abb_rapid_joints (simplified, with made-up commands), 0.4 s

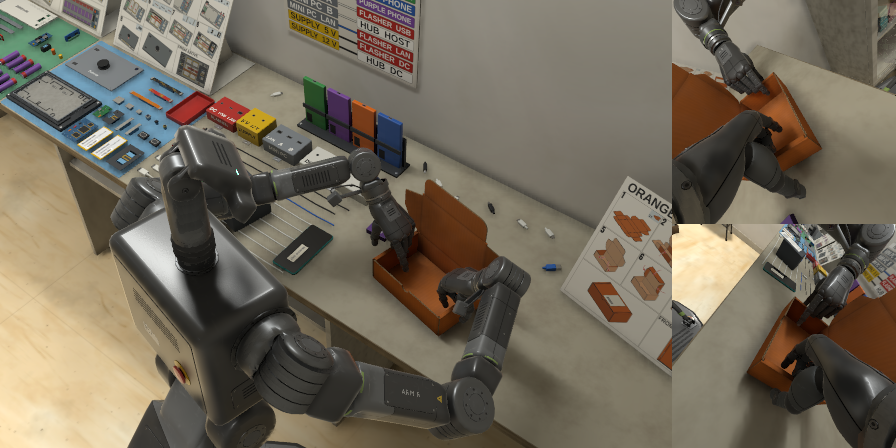R joints 49 26 -50 71 83 -74 -63, 503 -102 830, 0 2 -100, 0 100 2, 22, tips 15 21 124, 15 72 125, 6 44 75, -10 40 66, -21 39 60. L joints 46 24 -43 71 78 -78 -64, 503 106 831, 0 -2 -100, 0 100 -2, 63, tips 15 6 124, 15 -100 125, 6 -44 76, -10 -41 66, -21 -40 59. Torso joints 331. Base. Camera -350 -838 2299, 41 55 -73, 78 -63 -3
T_ROB_R: MoveAbsJ [49.5,25.9,-50.1,71.2,83.0,-74.2,-63.0], v10, fine, tool0;
T_ROB_R: g_MoveTo 21.6;
T_ROB_R: Set_thumb [14.9,21.4,124.0];
T_ROB_R: Set_index [15.2,72.3,125.4];
T_ROB_R: Set_middle [5.8,43.7,75.4];
T_ROB_R: Set_ring [-9.7,40.4,66.1];
T_ROB_R: Set_little [-21.1,38.9,59.6];
T_ROB_L: MoveAbsJ [46.3,23.7,-42.8,71.2,77.9,-78.3,-63.9], v10, fine, tool0;
T_ROB_L: g_MoveTo 63.0;
T_ROB_L: Set_thumb [14.9,6.0,124.4];
T_ROB_L: Set_index [15.0,-100.1,125.2];
T_ROB_L: Set_middle [6.0,-43.8,75.6];
T_ROB_L: Set_ring [-9.9,-40.6,66.2];
T_ROB_L: Set_little [-21.1,-39.5,59.4];
Set_torso [331.0];
Set_base [0.0,0.0,0.0];

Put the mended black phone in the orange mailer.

T_ROB_R: MoveAbsJ [51.5,32.0,-46.4,82.0,85.2,-78.9,-52.4], v200, fine, tool0;
T_ROB_R: g_MoveTo 21.4;
T_ROB_R: Set_thumb [15.1,21.4,124.0];
T_ROB_R: Set_index [15.1,72.2,125.1];
T_ROB_R: Set_middle [5.9,43.8,74.8];
T_ROB_R: Set_ring [-9.8,40.4,65.5];
T_ROB_R: Set_little [-21.2,39.3,59.2];
T_ROB_L: MoveAbsJ [46.6,30.8,-39.1,84.5,81.0,-84.2,-55.3], v200, fine, tool0;
T_ROB_L: g_MoveTo 62.8;
T_ROB_L: Set_thumb [15.0,6.0,124.5];
T_ROB_L: Set_middle [5.8,-44.0,75.0];
T_ROB_L: Set_ring [-9.9,-40.6,65.8];
T_ROB_L: Set_little [-20.8,-39.6,59.5];
Set_base [0.1,-0.1,0.0];
